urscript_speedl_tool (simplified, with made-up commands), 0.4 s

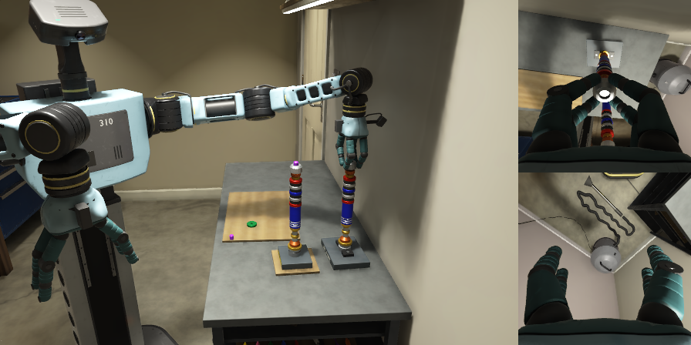R -275 346 494, 0 100 0, 74 0 67, 112, tips 19 -66 131, 19 66 131, -19 66 131, -19 -66 131. L 246 358 980, 0 100 -1, 15 -1 -99, 9, tips 19 12 130, 19 -13 130, -19 -15 129, -19 14 130. Base. Camera 658, -1 36 93, 100 2 0

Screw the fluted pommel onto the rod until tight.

right: speedl(in_tool([0.000, 0.000, 0.000, 0.00, 0.00, 0.00]), a=5)
right: rq_move(0)
right: set_thumb([0.000, 0.000, 0.000])
right: set_index([0.000, 0.000, 0.000])
right: set_middle([0.000, 0.000, 0.000])
right: set_ring([0.000, 0.000, 0.000])
left: speedl(in_tool([0.000, 0.000, 0.000, 0.00, 0.01, 2.00]), a=5)
left: rq_move(255)
left: set_thumb([0.000, 0.000, 0.000])
left: set_index([0.000, 0.000, 0.000])
left: set_middle([0.000, 0.000, 0.000])
left: set_ring([0.000, 0.000, 0.000])
set_base([0.000, 0.000, 0.000])
